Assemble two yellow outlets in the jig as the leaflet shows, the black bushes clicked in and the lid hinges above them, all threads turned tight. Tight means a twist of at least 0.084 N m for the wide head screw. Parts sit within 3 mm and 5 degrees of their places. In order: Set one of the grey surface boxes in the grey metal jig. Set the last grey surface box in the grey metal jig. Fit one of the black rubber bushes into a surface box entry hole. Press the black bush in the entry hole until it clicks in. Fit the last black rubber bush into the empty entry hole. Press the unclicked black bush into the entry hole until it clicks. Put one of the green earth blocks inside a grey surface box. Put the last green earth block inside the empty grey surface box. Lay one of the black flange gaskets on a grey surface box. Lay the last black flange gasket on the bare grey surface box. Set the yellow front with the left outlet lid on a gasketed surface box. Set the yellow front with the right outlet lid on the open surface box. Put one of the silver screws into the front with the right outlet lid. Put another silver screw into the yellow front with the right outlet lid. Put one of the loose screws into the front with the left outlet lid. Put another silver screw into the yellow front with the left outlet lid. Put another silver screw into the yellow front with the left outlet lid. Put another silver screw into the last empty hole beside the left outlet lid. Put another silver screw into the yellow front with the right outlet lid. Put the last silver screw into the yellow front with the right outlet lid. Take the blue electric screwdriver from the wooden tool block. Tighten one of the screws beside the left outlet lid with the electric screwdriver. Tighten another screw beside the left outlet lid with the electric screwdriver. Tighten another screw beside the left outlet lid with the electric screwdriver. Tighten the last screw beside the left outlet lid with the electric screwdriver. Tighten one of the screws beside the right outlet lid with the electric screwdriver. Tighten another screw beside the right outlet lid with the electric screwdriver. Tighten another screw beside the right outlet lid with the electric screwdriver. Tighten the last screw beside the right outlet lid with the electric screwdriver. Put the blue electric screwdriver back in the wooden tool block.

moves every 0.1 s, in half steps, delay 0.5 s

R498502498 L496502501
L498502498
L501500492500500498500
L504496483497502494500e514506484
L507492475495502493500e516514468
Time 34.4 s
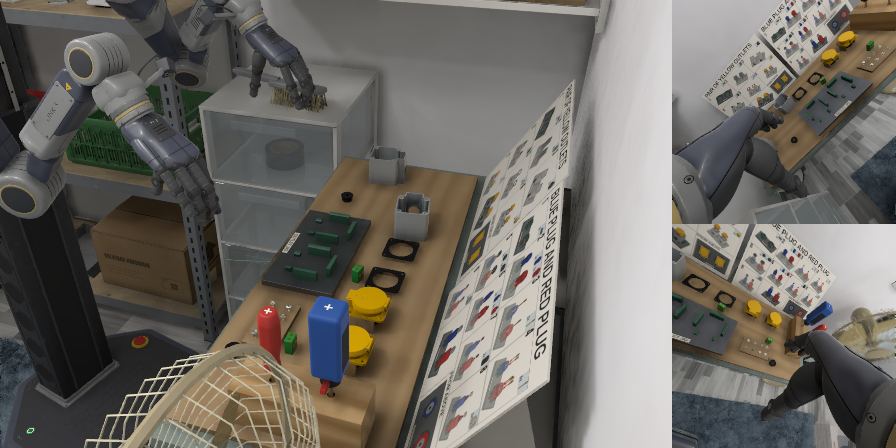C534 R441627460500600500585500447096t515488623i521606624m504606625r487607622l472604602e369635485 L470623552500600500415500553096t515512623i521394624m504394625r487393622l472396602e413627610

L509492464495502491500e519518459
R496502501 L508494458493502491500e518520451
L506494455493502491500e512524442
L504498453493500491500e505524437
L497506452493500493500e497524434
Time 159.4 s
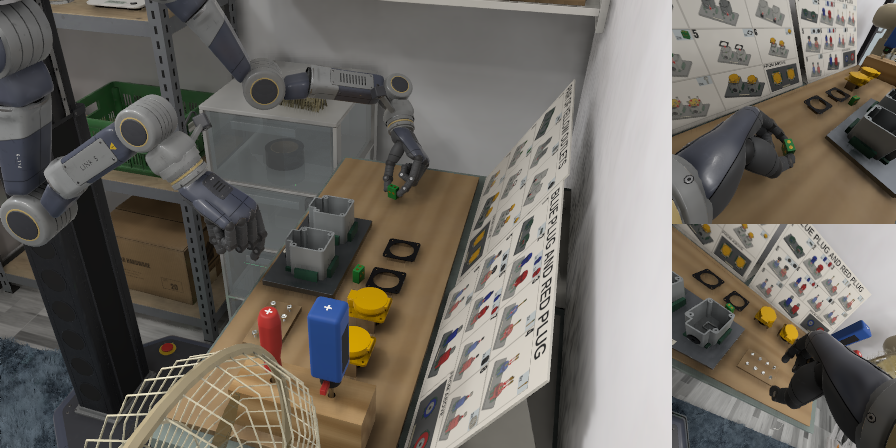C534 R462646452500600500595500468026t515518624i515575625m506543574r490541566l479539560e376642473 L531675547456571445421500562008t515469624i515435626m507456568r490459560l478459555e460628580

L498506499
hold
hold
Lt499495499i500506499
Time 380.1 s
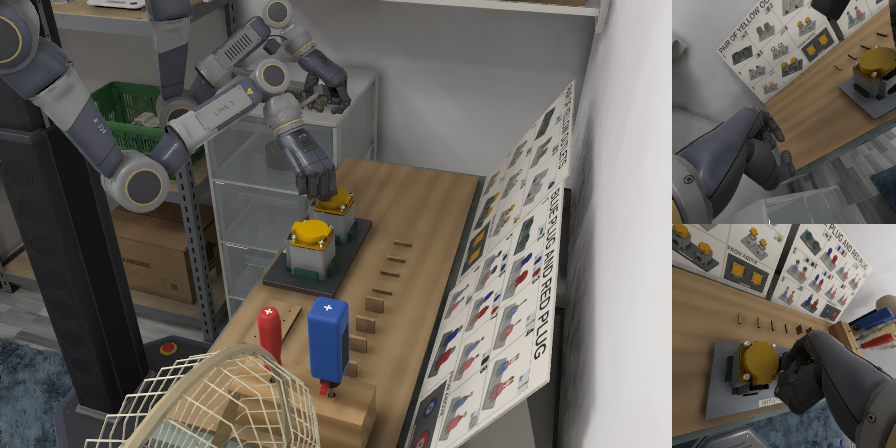C534 R491657508500600500565500424000t517535606i519555608m506544570r490541563l479540557e415632481 L495643575500600500405500532006t518468607i518438608m506456574r490460566l478461559e414640570

R498508501
R497506499
R497508499
hold
hold
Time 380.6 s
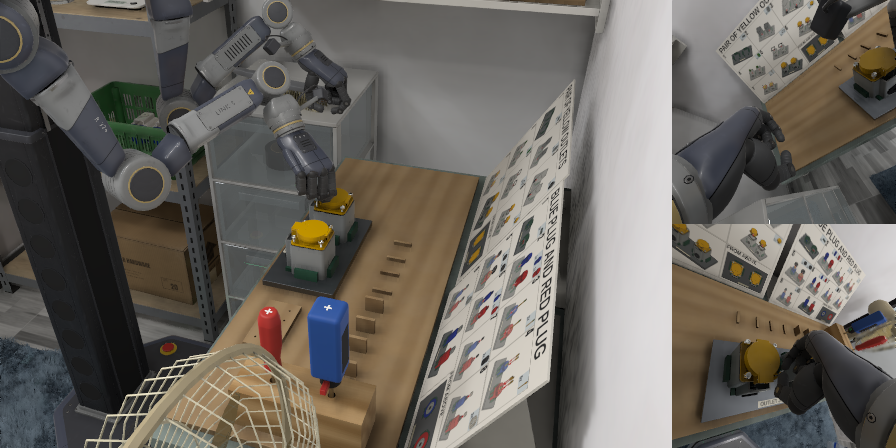C534 R491659509500600492565494425000t517535606i519555608m506544570r490541563l479540557e416632482 L495643575500600500405500532006t518468607i518438608m506456574r490460566l478461559e414640570

hold
hold
R497504499
hold
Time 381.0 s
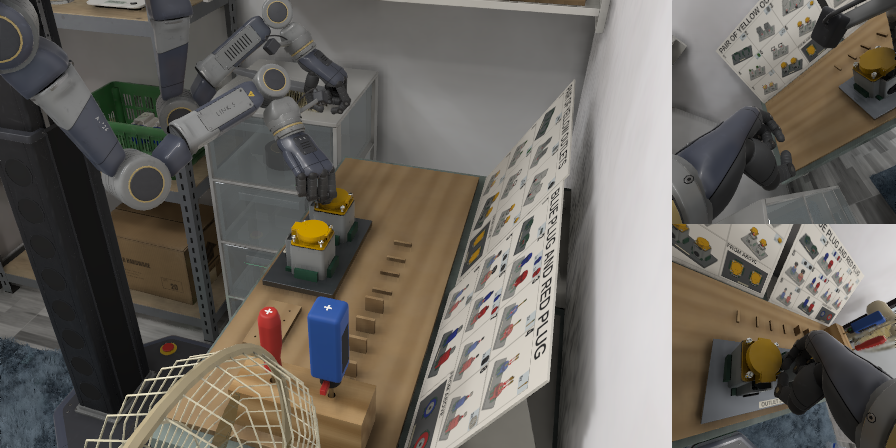C534 R491660509500600492565494425000t517535606i519554608m506544570r490541563l479540557e416632482 L495643575500600500405500532006t518468607i518438608m506456574r490460566l478461559e414640570

hold
hold
R500508500496500506500
R500512500490500509500
R500508500494500506500
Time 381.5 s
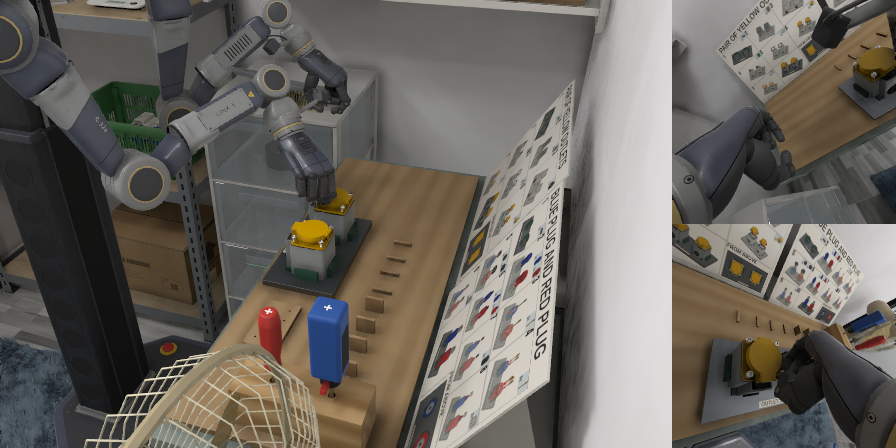C534 R491660508500600492565494425000t517535606i519554608m506544570r490541563l479540557e416632482 L495643575500600500405500532006t518468607i518438608m506456574r490460566l478461559e414640570

hold
hold
Rt500501500
Rt500500501i500499500
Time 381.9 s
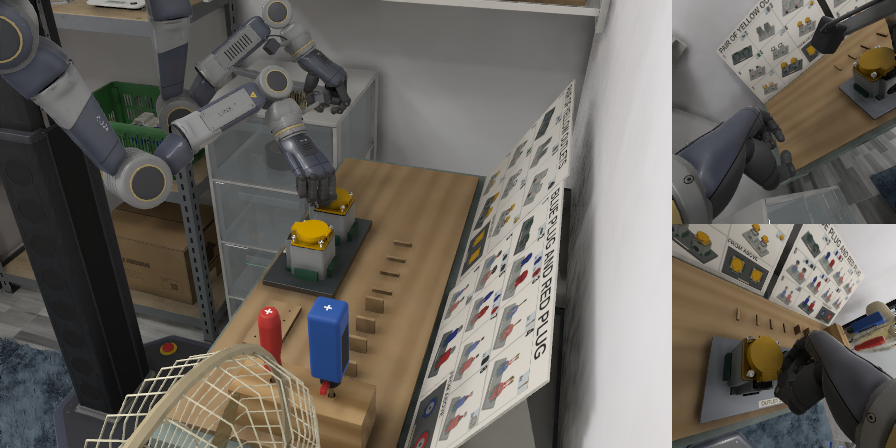C534 R491661508496599488566494425000t517536606i519554608m506544570r490541563l479540557e417631483 L495643575500600500405500532006t518468607i518438608m506456574r490460566l478461559e414640570

Rt500498500i500502500
Rt500497500i500503500
Rt500495500i499505500
Rt500495501i499505500
Rt500496500i499504500
hold
Ri500502501
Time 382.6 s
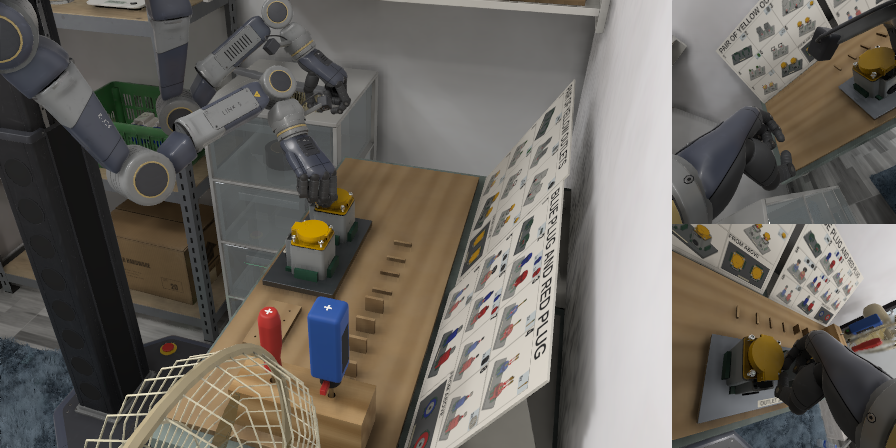C534 R491661508496599488566494425000t517535606i519555608m506544570r490541563l479540557e418631483 L495643575500600500405500532006t518468607i518438608m506456574r490460566l478461559e414640570

hold
Ri500499500
hold
hold
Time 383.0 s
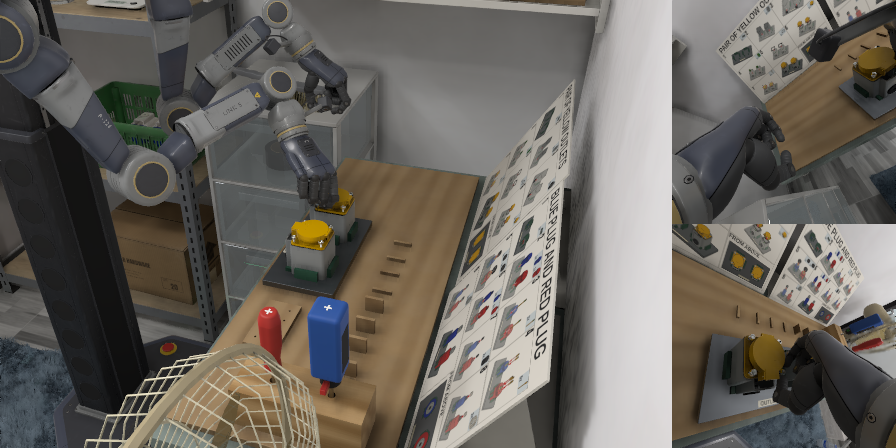C534 R491662508495599488566494425007t517530606i518560608m506544570r490541563l479540557e418631483 L495643575500600500405500532006t518468607i518438608m506456574r490460566l478461559e414640570

R498494501t501500500
R498488501
R497486499
R497488499
Rt500502500i500502500m500500501r500500501l500500501
R497498499t500503500m500500502r500500502l500500502
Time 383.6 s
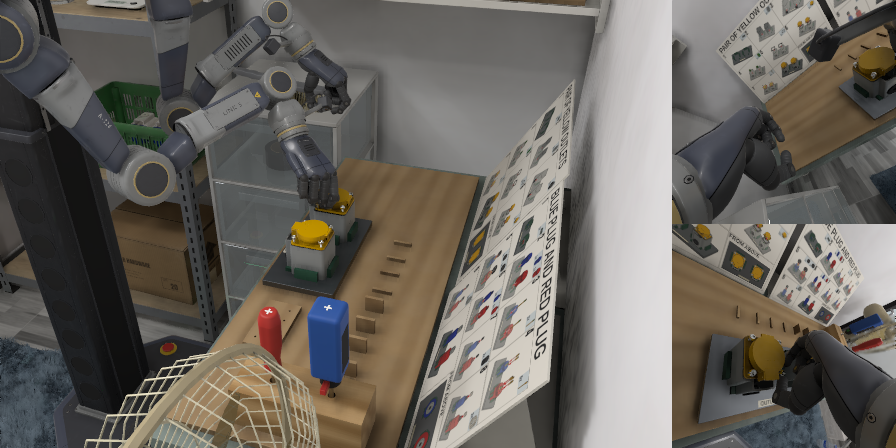C534 R491661508496599488566494425008t517529606i518560608m506544570r490541563l479540557e418630483 L495643575500600500405500532006t518468607i518438608m506456574r490460566l478461559e414640570

hold
Rm500500502r500500502
Rm500500502l500499501
Rr500499501
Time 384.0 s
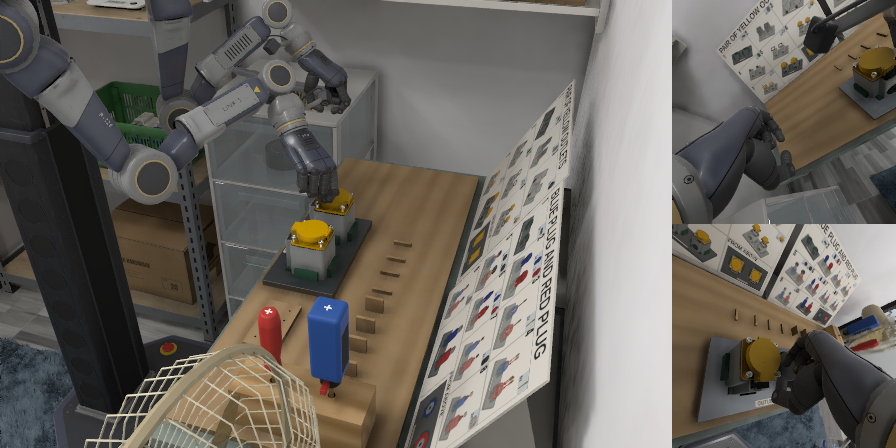C534 R491658509496599488566494425007t518530606i518561608m506544571r490541563l479540557e419630484 L495643575500600500405500532006t518468607i518438608m506456574r490460566l478461559e414640570

hold
Rm500500501
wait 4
R497496499 L497496499
R497486499e505482503 L497486499e506484504
R500470500e504464501 L497472499e503466503
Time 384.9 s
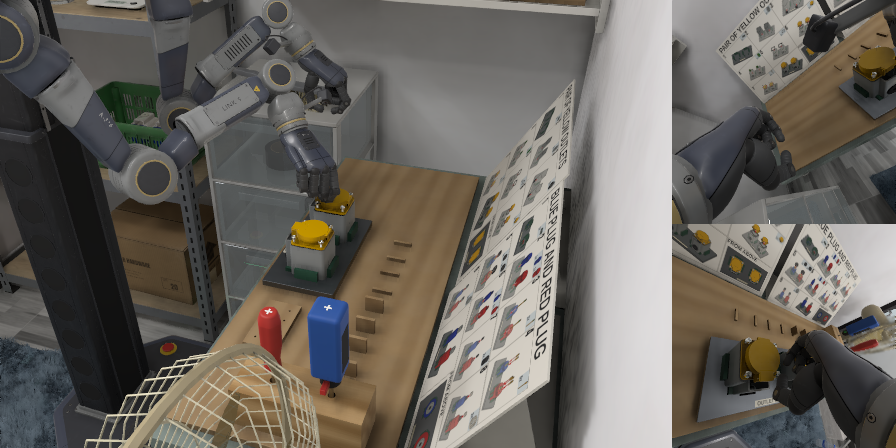C534 R491658508496599488566494425006t518532606i518563608m506543574r490540566l478539559e418630484 L495643575500600500405500532006t518468607i518438608m506456574r490460566l478461559e414640570

R498458501500500500500e505454503 L496458499e505458503
R497450499e505454503 L496450499e513458506
R497452499e505456503 L497450499e513458508
R497458499e504456501 L499456498e510460505
R497460499e503458501 L497460499e508460504
R497462499e503458501 L497462499e505460503
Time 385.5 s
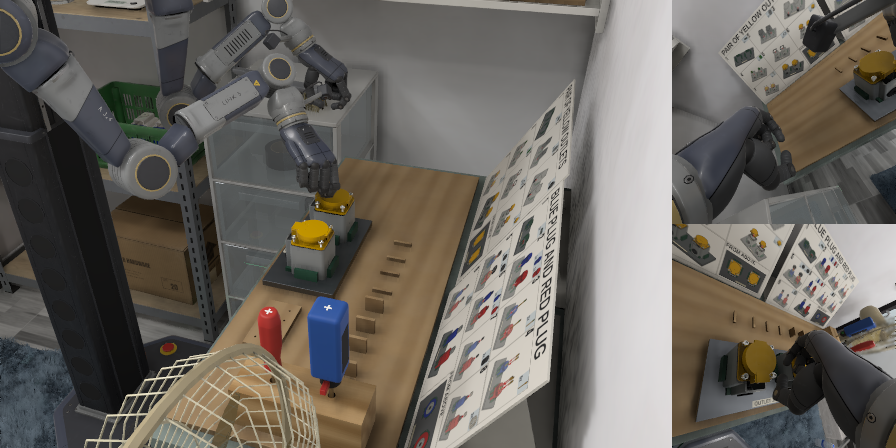C534 R491652509495599488566494425006t518532606i518563608m506543574r490540566l478539559e419624484 L495637575500600500405500532006t518468607i518438608m506456574r490460566l478461559e414634570

R497464499e503458501 L497464499e505460503
R497466499e502458499 L497464499e505460503
R497472499e500460500 L497472499e497460499
R497486499e500472500 L497486499e496472499
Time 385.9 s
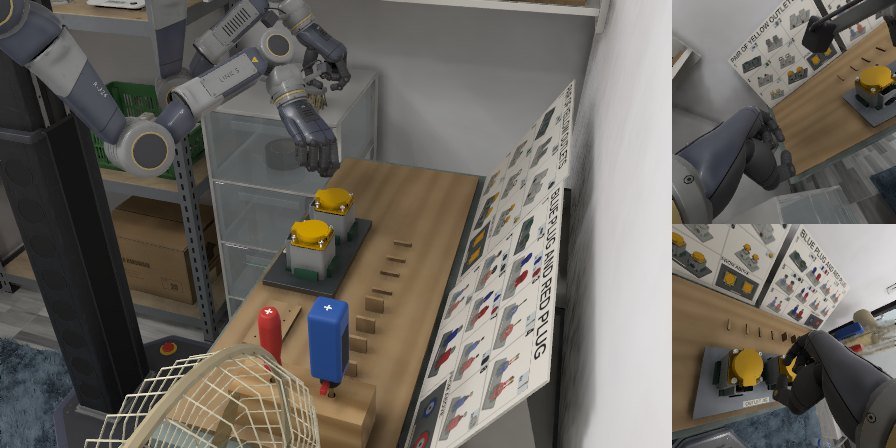C534 R491642509495599488566494425006t518532606i518563608m506543574r490540566l478539559e419614484 L495627575500600500405500532006t518468607i518438608m506456574r490460566l478461559e415625570

Le501490502
hold
hold
hold
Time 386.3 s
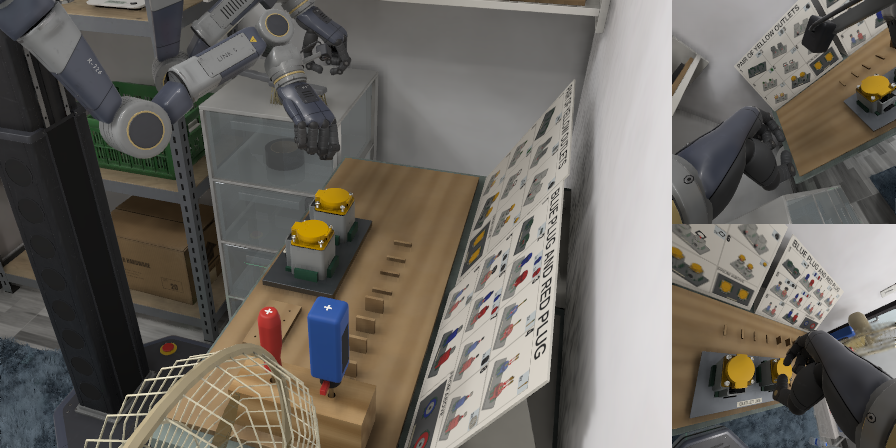C534 R491633509495599488566494425006t518532606i518563608m506543574r490540566l478539559e419606484 L495618575500600500405500532006t518468607i518438608m506456574r490460566l478461559e414616570

hold
Rt500498503i499502503m500500502
Rt500490512i498512513m499502516r500499506l501500502
Rt500474518i500528517m498520539r499505532l502497517
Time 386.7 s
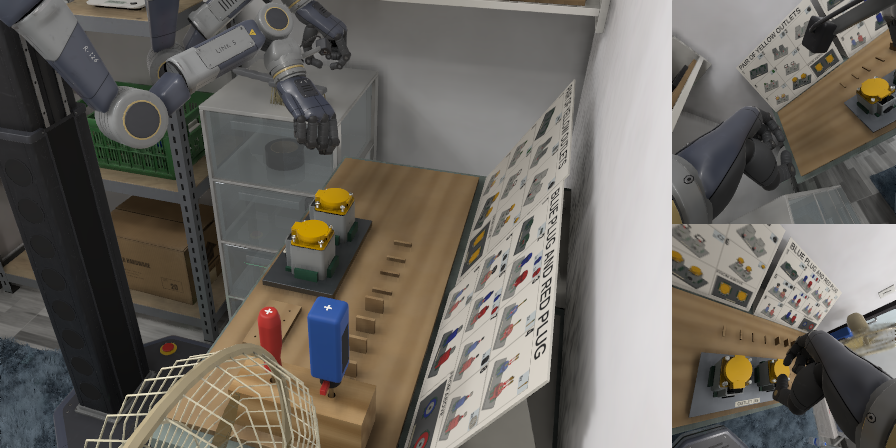C534 R491633509495599488566494425006t518532606i518563608m506543574r490540566l478539559e419604484 L495618575500600500405500532006t518468607i518438608m506456574r490460566l478461559e414615570

Rt500463514i501536511m498543546r496535553l498515542
Rt499468505i503525503m499552532r496561546l493549544
Rt498481499i504512499m500539511r497555522l492562524
Rt498493498i503505499m500523501r502531503l494546502
Rm500512499r502514498l500521494
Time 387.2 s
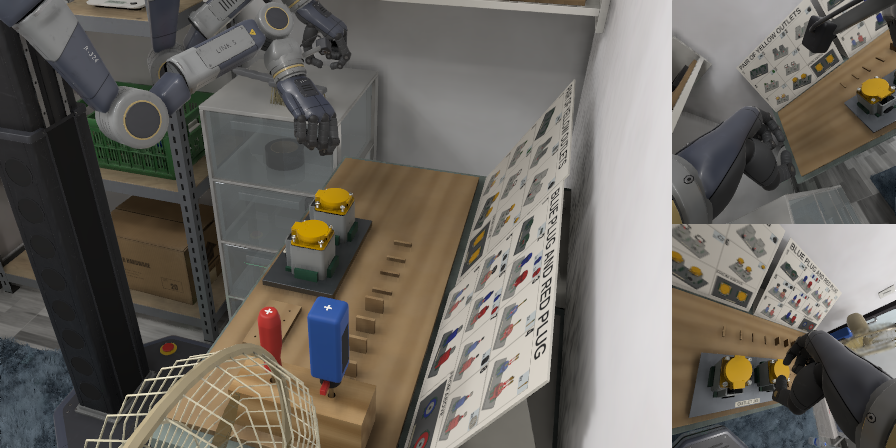C534 R491633509495599488566494425017t518526614i516571618m505543585r490539570l479538561e419604484 L495618575500600500405500532006t518468607i518438608m506456574r490460566l478461559e414615570

Rl501508496
Rr500505499l501504497
Rm500501500
R497500490500498500500t500510501i500494500m500493500r500494500l499494503 L500504494498502501500
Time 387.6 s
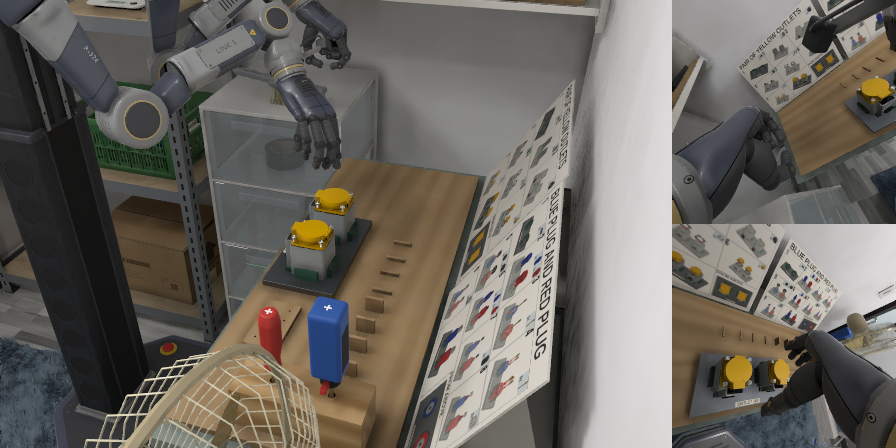C534 R491633509495599488566494425096t516489624i520603625m504597626r486597623l472590608e419604484 L495618575500600500405500532006t518468607i518438608m506456574r490460566l478461559e414615570

R500496468500496500500t500517501i500488500m500487500r500488500l499489505 L508516480494508502500
R503494442502492499500i500487500m500487500r500489500l500489504 L521530466489514504500
R503490417504488499500t499512500i500488500m500487500r500489500l500495502 L530540450483520507500
R504488400504486499500i500493500m500495500r500489500l500497500 L535546440482522510500
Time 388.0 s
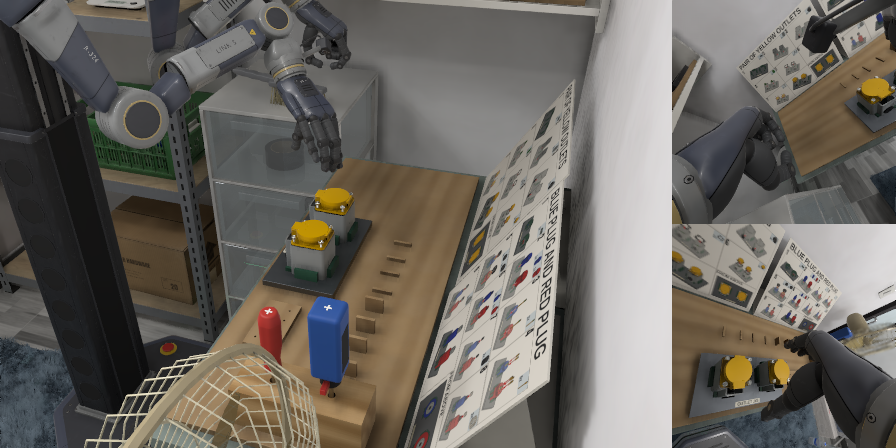C534 R491633509495599488566494425096t515488623i521605625m504606625r488607622l473601604e419604484 L495618575500600500405500532006t518468607i518438608m506456574r490460566l478461559e414615570

R504488394504486499500i500495500m500495500r500496500l500498500 L537550440482524510500
R504488394504486499500t500503500i500499500m500499500r500496500 L539550439480524511500
R504488396502486499500t501508500i500497500m500498500 L539550439480524511500
R504488396502486499500t500499500i500499500m500497500 L540550441481524512500
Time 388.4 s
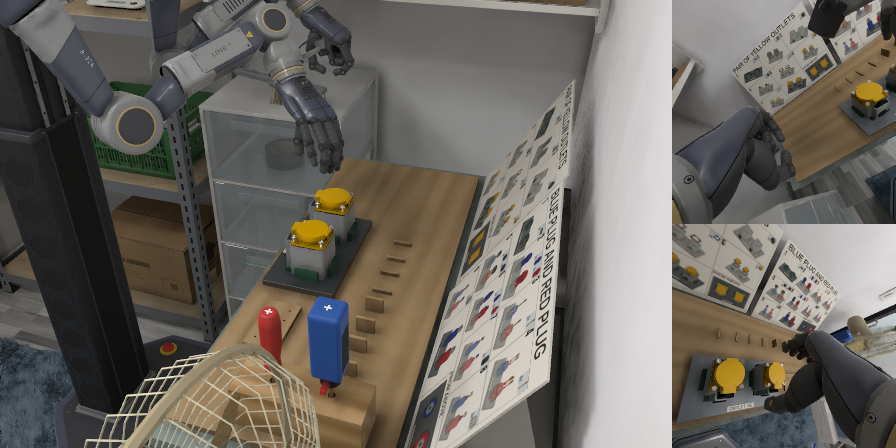C534 R492631497496599489570495429070t515505624i521590625m504591625r488594622l473589609e414608477 L500623568495600492409499542006t518468607i518438608m506456574r490460566l478461559e417615571

R504488396504486499500 L539550439481524512500
R506486395503486497500t500496500 L539550439481524512500
R504488396501486497500 L539550439483524512500
R504488396502486499500 L535544445485520511500
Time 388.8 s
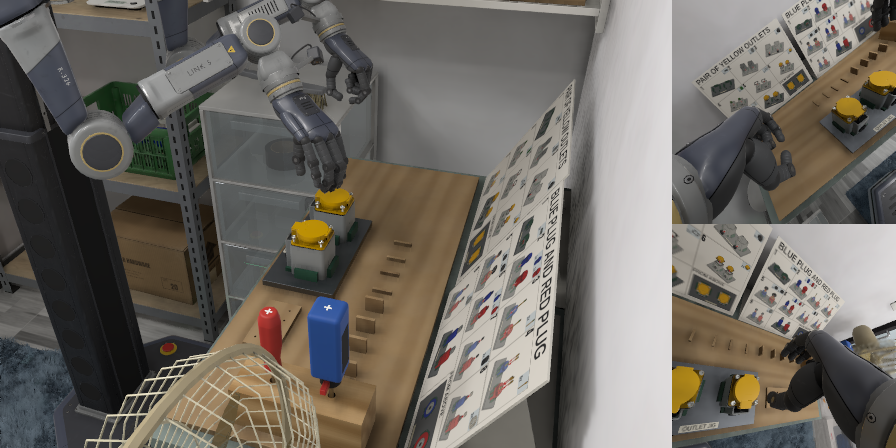C534 R493629476497600491577497436061t515510624i521585625m504587625r488587622l473587609e406611470 L507633556485597481417498556006t518468607i518438608m506456574r490460566l478461559e426614576

R504486396504486499500 L525532460490514509500
R504486396504486499500 L515520476495510504500
R504488396502486499500 L506512487496506501500
R504488396502486499500 L502506493
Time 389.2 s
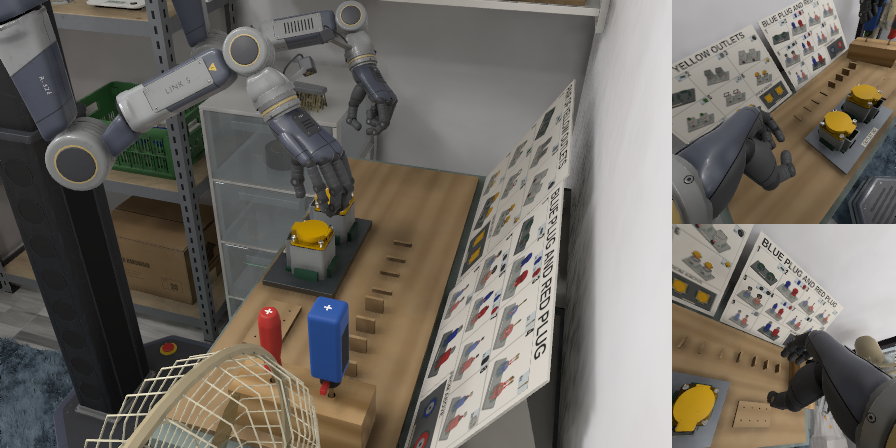C534 R495625453499600494583497445060t515509624i521584625m504585625r488586622l473587609e403612466 L516644542470591472430499571006t518468607i518438608m506456574r490460566l478461559e441610579

R505486398502484499500
R505486398502484499500 L498502501500500500500
R504488400502486499500 L498502501
R504494415502490499500
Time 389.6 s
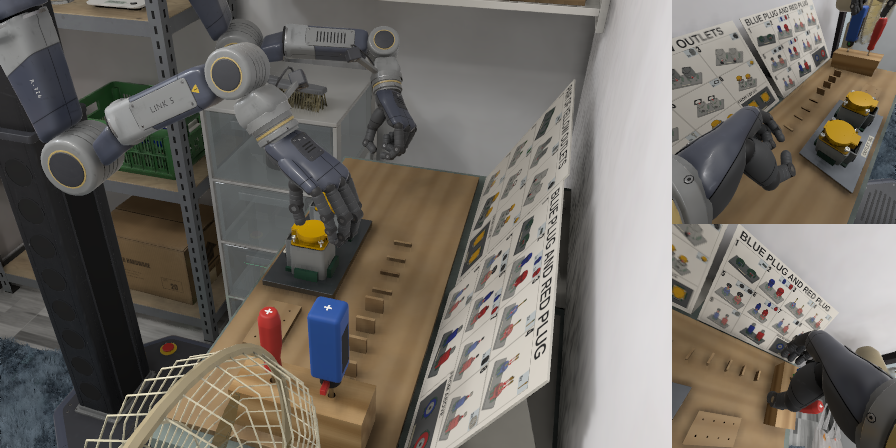C534 R496622430500600497589499454060t515509624i521584625m504585625r488586622l473587609e407610459 L521650534461587469438500578006t518468607i518438608m506456574r490460566l478461559e450606579

R501508449502494499500
R498518480
R497516497
R498508501
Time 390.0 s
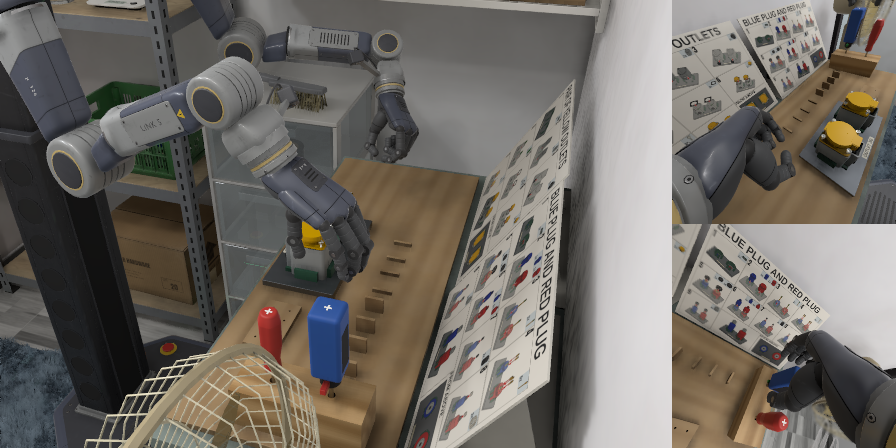C534 R498619407500600499594500465060t515509624i521584625m504585625r488586622l473587609e415604449 L521651534461587469438500578006t518468607i518438608m506456574r490460566l478461559e450606579

hold
hold
R498502501500498500500
hold
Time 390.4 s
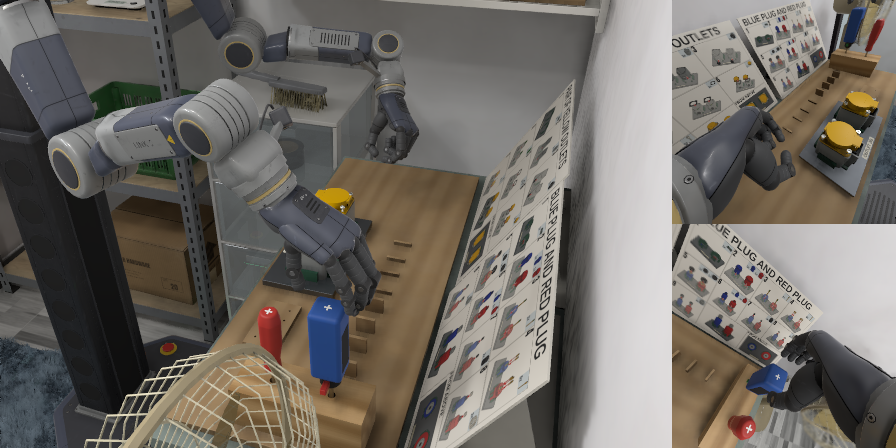C534 R498621397500600500595500469060t515509624i521584625m504585625r488586622l473587609e416602446 L521651533461587469438500578006t518468607i518438608m506456574r490460566l478461559e450606579

R498502501500500500500
hold
hold
hold
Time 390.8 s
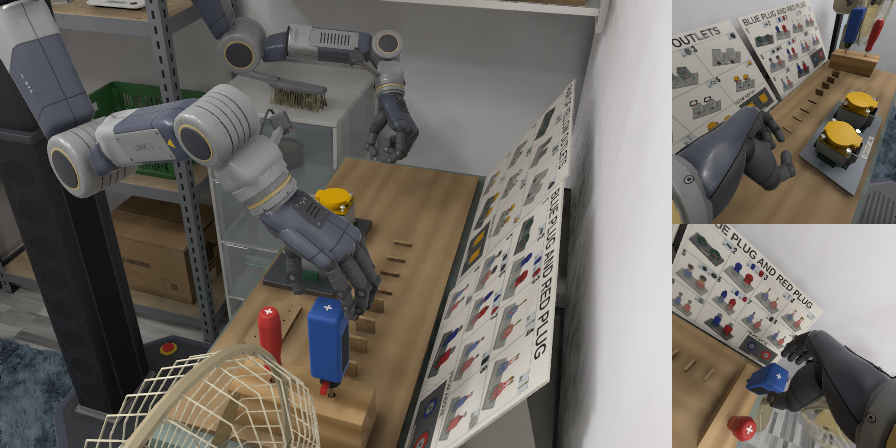C534 R498622397500600500595500469060t515509624i521584625m504585625r488586622l473587609e416602446 L521651533461587469438500578006t518468607i518438608m506456574r490460566l478461559e450606579

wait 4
R497500503
hold
hold
R500520506
R501542510
R499560509
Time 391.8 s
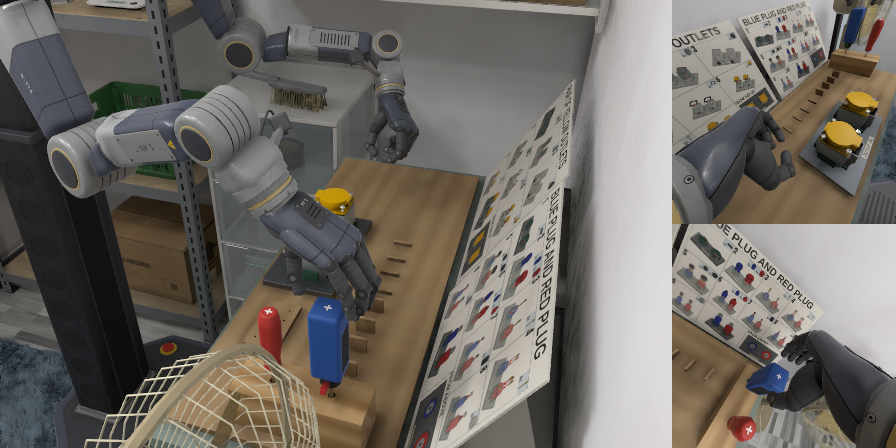C534 R498622397500600500595500469060t515509624i521584625m504585625r488586622l473587609e416602446 L521651533461587469438500578006t518468607i518438608m506456574r490460566l478461559e450606579

R497568503
R498564501
R498556501
R498544501
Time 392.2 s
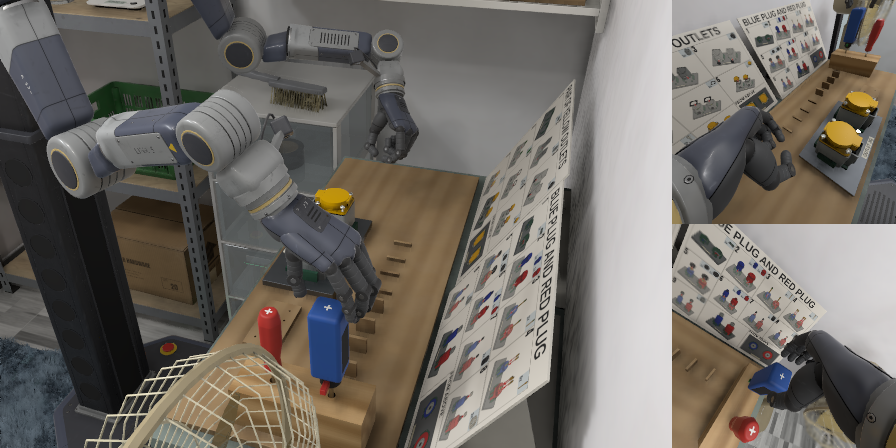C534 R499626398500600500595500469060t515509624i521584625m504585625r488586622l473587609e415603447 L521651534461587469438500578006t518468607i518438608m506456574r490460566l478461559e450606579

R498532501
R498518501
hold
hold
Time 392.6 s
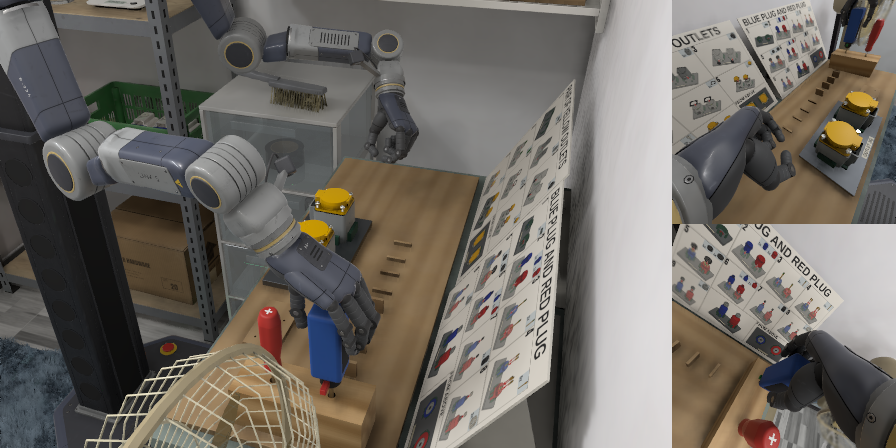C534 R499640399500600500595500469060t515509624i521584625m504585625r488586622l473587609e412605449 L521651533461587469438500578006t518468607i518438608m506456574r490460566l478461559e450606579

hold
Rt500508500i500491500m500492500r500492500l500492500
Rt500512500i500488500m500488500r500488500l500488500
Rt500512500i500488500m500488500r500488500l500489500
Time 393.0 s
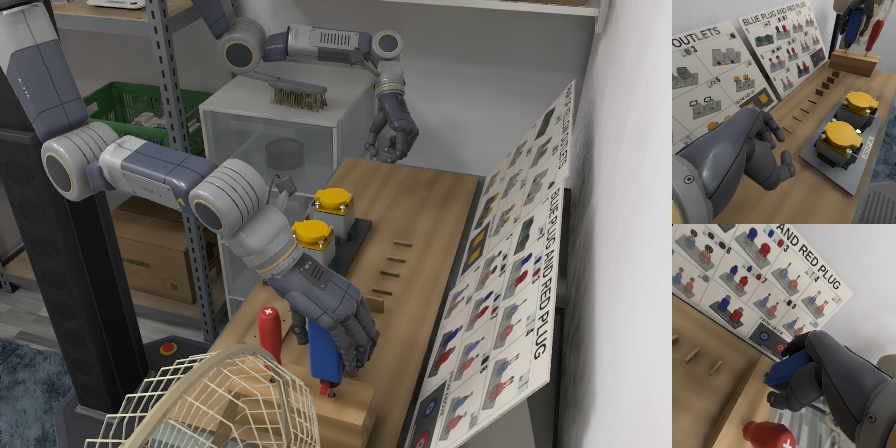C534 R499644399500600500595500469060t515509624i521584625m504585625r488586622l473587609e411606450 L521651534461587469438500578006t518468607i518438608m506456574r490460566l478461559e450606579

Rt500504500i500498500m500499500r500494500l500496500
Rt501519495i500490498m500497498r500496499
Rt503536487i500480495m500492497r500494498
Rt505542481i500475492m500488496r500492498
Rt504540483
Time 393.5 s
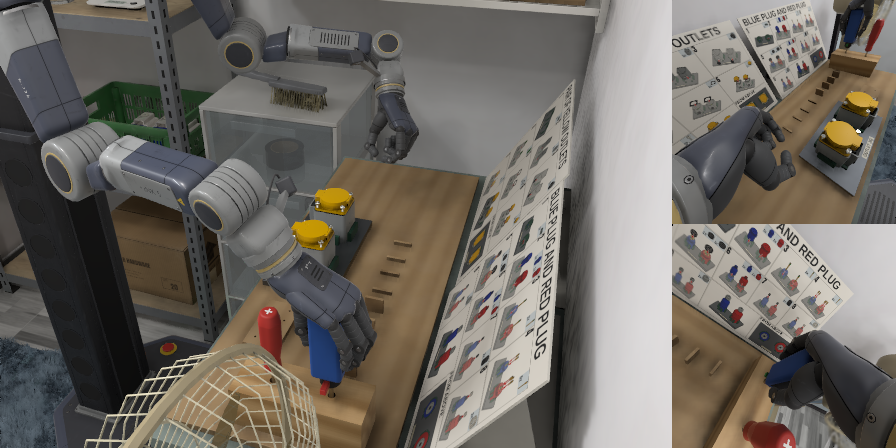C534 R499644399500600500595500469041t515519624i521575625m504575625r488575622l472576609e411606450 L521651534461587469438500578006t518468607i518438608m506456574r490460566l478461559e450606579

Rt504542481i499471491m501484496l500495500
Rt502538484i498473492m501485496
Rt501532488i498478494m501487497r501494499
Rt499525492i498483496m501492498r501496499
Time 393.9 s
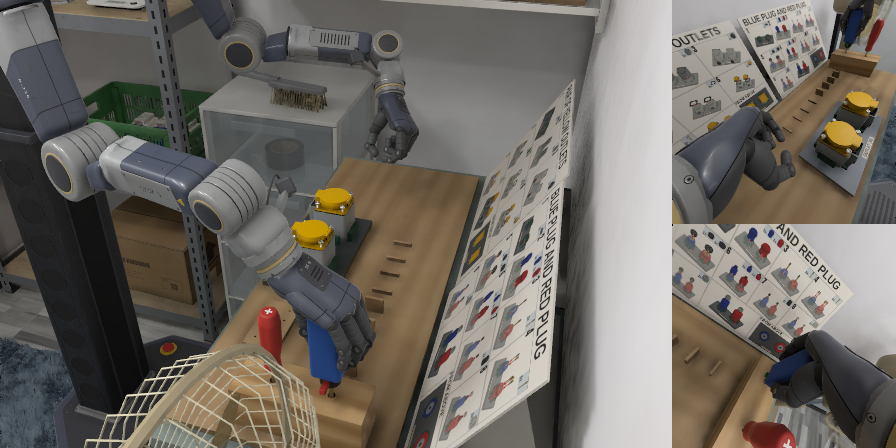C534 R499644399500600500595500469036t516524624i522574625m504575624r487574621l472575609e411606450 L521651533461587469438500578006t518468607i518438608m506456574r490460566l478461559e450606579

Rt498517496i499487498m501494499r501497499
R496488501t497510498i499491499m500495499r501498500
R496468501t497509498i499491499m500495499
R498448501t498510498i499490498r500498500
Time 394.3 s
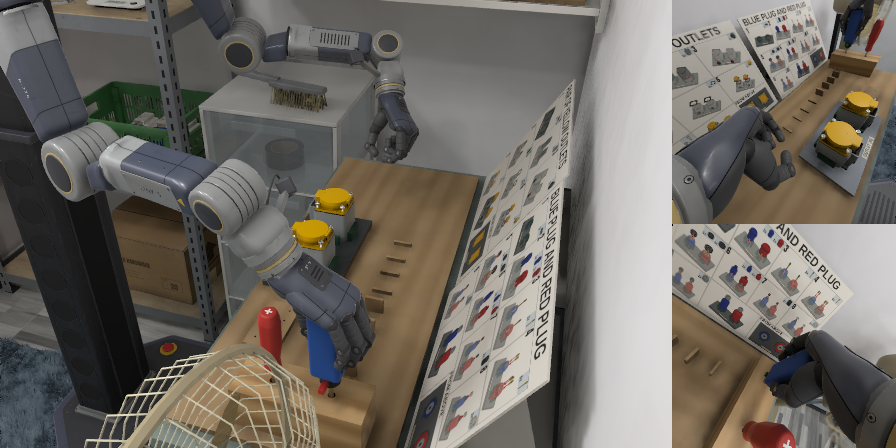C534 R499644399500600500595500469035t517524624i522574625m504574625r487573622l472570609e411606450 L521651533461587469438500578006t518468607i518438608m506456574r490460566l478461559e450606579

R498436501t499515497i500488498m501494499r500497499
R498434501t500524493i500484496m501492498r500496499
R498434501t500526493i499483496
R499428503i499482496m500491498l500498500
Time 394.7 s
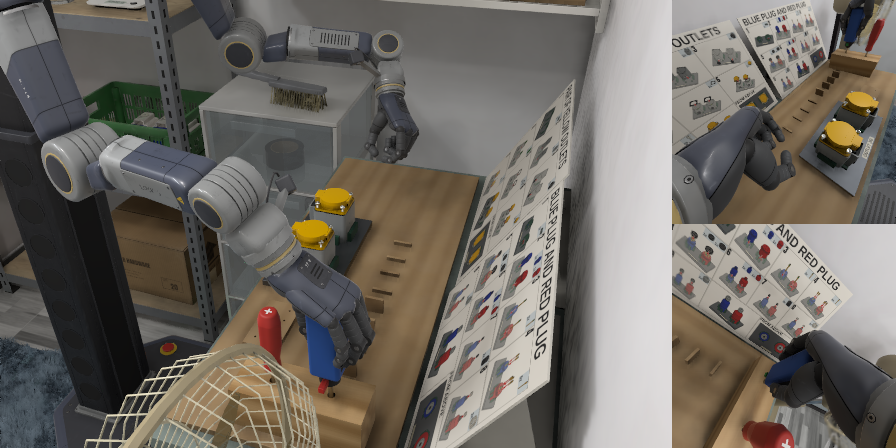C534 R499642399500600500595500469037t516522624i521574626m504574625r488573622l472570609e411606450 L521651533461587469438500578006t518468607i518438608m506456574r490460566l478461559e450606579

R500416506i499483496
R498422528t500524493i499484496
R497450562t500522494i499485497m500492498
R496476587t499520495i499487497m501493498
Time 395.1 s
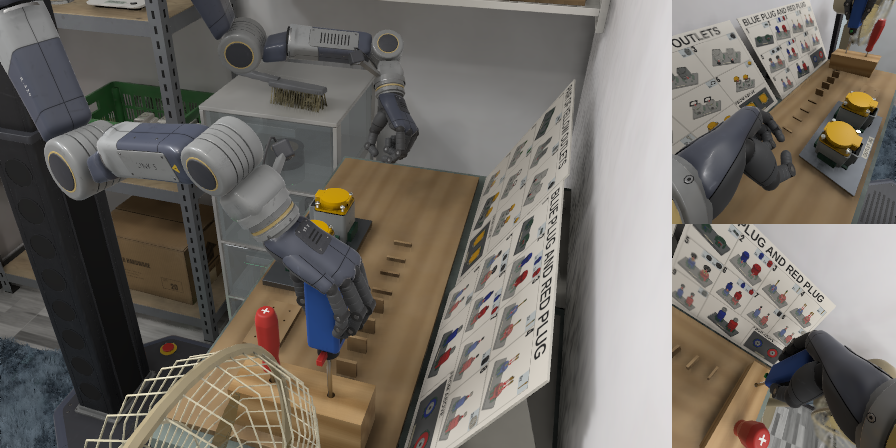C534 R499626399500600500595500469036t515522624i521573625m504573625r488573622l472570609e414604448 L521651533461587469438500578006t518468607i518438608m506456574r490460566l478461559e450606579

R496492600t499518496r501497499
R498498604t499517496i500488497m501494498
R498500604t499516496r500498500
R498500604
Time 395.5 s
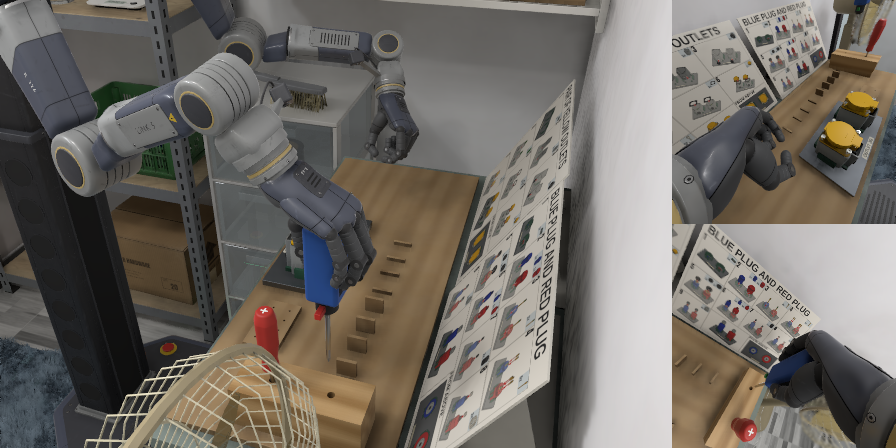C534 R499613405500600500595500469036t515522624i521573626m504573626r487573622l472568609e417602447 L521651533461587469438500578006t518468607i518438608m506456574r490460566l478461559e450606579

R497500602t499518496
R497500602t500521495i499487497m500493498r501497499
R497500602t500523494i499486497r501496499
R497500602
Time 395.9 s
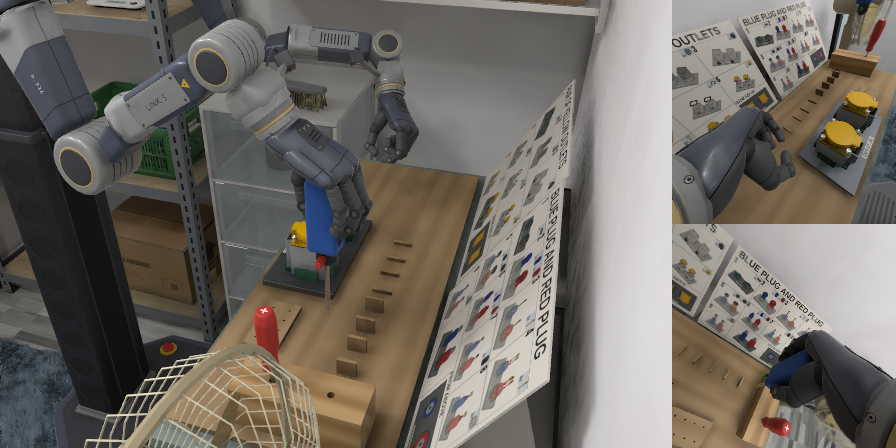C534 R499611428500600500595500469037t515521624i521573626m504573625r488573622l472568609e414606455 L521651534461587469438500578006t518468607i518438608m506456574r490460566l478461559e450606579

R497502602r500497499
R494508601t501521495i499488497
R496512600500502500500
R498516597t501520495r500498500
